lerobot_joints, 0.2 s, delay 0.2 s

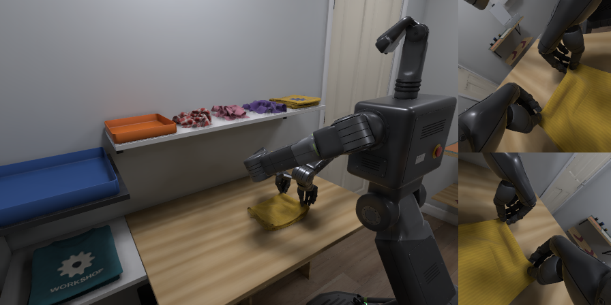R joints 59 -12 -104 83 48 -115 160, 304 77 844, 0 0 -100, 50 -87 0, 1, tips 15 37 125, 22 54 126, 4 53 127, -13 47 122, -28 48 109. L joints 58 26 -78 70 102 -69 -82, 440 76 844, 0 0 -100, 41 91 0, 0, tips 16 -39 123, 22 -53 126, 4 -50 125, -13 -47 122, -27 -49 109. Torso joints 389. Base. Camera -410 877 1493, 81 -47 -35, -52 -85 -5
{"right_j1.pos": 58.7, "right_j2.pos": -12.2, "right_j3.pos": -104.5, "right_j4.pos": 82.5, "right_j5.pos": 47.7, "right_j6.pos": -115.3, "right_j7.pos": 159.6, "right_grip.pos": 1, "right_thumb_x.pos": 15.4, "right_thumb_y.pos": 37.5, "right_thumb_z.pos": 124.6, "right_index_x.pos": 22.2, "right_index_y.pos": 54.2, "right_index_z.pos": 126.3, "right_middle_x.pos": 4.3, "right_middle_y.pos": 52.5, "right_middle_z.pos": 126.8, "right_ring_x.pos": -12.7, "right_ring_y.pos": 47.4, "right_ring_z.pos": 121.9, "right_little_x.pos": -28.0, "right_little_y.pos": 48.5, "right_little_z.pos": 109.1, "left_j1.pos": 58.1, "left_j2.pos": 26.3, "left_j3.pos": -78.1, "left_j4.pos": 69.8, "left_j5.pos": 101.6, "left_j6.pos": -68.7, "left_j7.pos": -82.0, "left_grip.pos": 0, "left_thumb_x.pos": 16.2, "left_thumb_y.pos": -39.3, "left_thumb_z.pos": 123.4, "left_index_x.pos": 22.1, "left_index_y.pos": -53.2, "left_index_z.pos": 125.9, "left_middle_x.pos": 3.7, "left_middle_y.pos": -49.5, "left_middle_z.pos": 125.2, "left_ring_x.pos": -12.8, "left_ring_y.pos": -47.0, "left_ring_z.pos": 121.8, "left_little_x.pos": -27.1, "left_little_y.pos": -48.5, "left_little_z.pos": 109.0, "t1.pos": 389.0, "forward.pos": 0.0, "left.pos": 0.0, "turn_left.pos": 0.0}

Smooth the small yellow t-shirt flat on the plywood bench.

{"right_j1.pos": 61.6, "right_j2.pos": -13.4, "right_j3.pos": -105.2, "right_j4.pos": 82.9, "right_j5.pos": 51.6, "right_j6.pos": -115.1, "right_j7.pos": 160.9, "right_grip.pos": 0, "right_thumb_x.pos": 16.8, "right_thumb_y.pos": 56.5, "right_thumb_z.pos": 117.2, "right_index_x.pos": 20.5, "right_index_y.pos": 42.4, "right_index_z.pos": 121.8, "right_middle_x.pos": 4.7, "right_middle_y.pos": 44.7, "right_middle_z.pos": 123.2, "right_ring_x.pos": -12.6, "right_ring_y.pos": 47.7, "right_ring_z.pos": 121.8, "right_little_x.pos": -28.0, "right_little_y.pos": 48.4, "right_little_z.pos": 109.1, "left_j1.pos": 59.0, "left_j2.pos": 27.6, "left_j3.pos": -77.8, "left_j4.pos": 71.6, "left_j5.pos": 102.0, "left_j6.pos": -69.7, "left_j7.pos": -81.0, "left_grip.pos": 0, "left_thumb_x.pos": 17.0, "left_thumb_y.pos": -54.1, "left_thumb_z.pos": 117.6, "left_index_x.pos": 20.4, "left_index_y.pos": -41.8, "left_index_z.pos": 121.4, "left_middle_x.pos": 4.2, "left_middle_y.pos": -45.3, "left_middle_z.pos": 123.0, "left_ring_x.pos": -12.8, "left_ring_y.pos": -46.9, "left_ring_z.pos": 121.8, "left_little_x.pos": -27.0, "left_little_y.pos": -48.5, "left_little_z.pos": 109.0, "t1.pos": 389.4, "forward.pos": 0.1, "left.pos": -0.1, "turn_left.pos": 0.0}
